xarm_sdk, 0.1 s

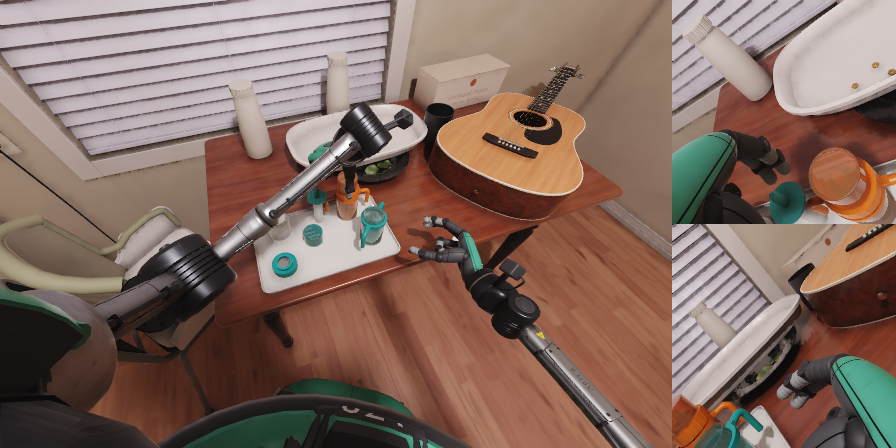R 481 -95 839, 32 92 -24, 94 -34 0, 73, tips 15 3 125, 24 90 126, 6 91 125, -10 40 66, -21 39 60. L 547 113 904, 0 0 -100, -70 -72 0, 73, tips 15 -2 124, 24 -91 126, 6 -91 125, -10 -41 66, -21 -39 59. Base. Head 12 48. Camera 113 17 1330, 59 14 -80, 21 -98 -2
right.set_servo_cartesian([481.4, -95.3, 838.5, -179.2, -76.1, 69.7])
right.set_gripper_position(643)
right.move_thumb(15.1, 2.8, 124.6)
right.move_index(23.6, 90.4, 125.6)
right.move_middle(6.3, 90.6, 125.3)
right.move_ring(-10.0, 40.2, 66.3)
right.move_little(-21.0, 38.9, 59.6)
left.set_servo_cartesian([546.7, 113.2, 904.4, 179.7, -0.1, -44.1])
left.set_gripper_position(650)
left.move_thumb(15.2, -2.4, 124.2)
left.move_index(24.0, -90.7, 125.6)
left.move_middle(6.1, -90.9, 125.5)
left.move_ring(-9.9, -40.8, 65.6)
left.move_little(-21.3, -39.5, 59.1)
base.move(0.0, 0.0, 0.0)
head.move(12.0, 48.0)

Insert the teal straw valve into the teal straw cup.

right.set_servo_cartesian([481.4, -95.6, 838.6, -179.3, -76.2, 69.7])
right.set_gripper_position(647)
right.move_thumb(15.3, 3.2, 124.5)
right.move_middle(7.0, 90.9, 125.3)
right.move_ring(-10.1, 39.8, 65.6)
right.move_little(-20.7, 38.9, 59.7)
left.set_servo_cartesian([553.8, 152.6, 896.0, 180.0, 0.3, -45.1])
left.set_gripper_position(653)
left.move_thumb(15.1, -2.0, 124.2)
left.move_index(24.0, -90.9, 125.6)
left.move_middle(6.0, -91.1, 125.5)
left.move_ring(-9.9, -40.1, 65.7)
left.move_little(-20.9, -39.5, 59.5)
base.move(0.0, -0.1, 0.0)
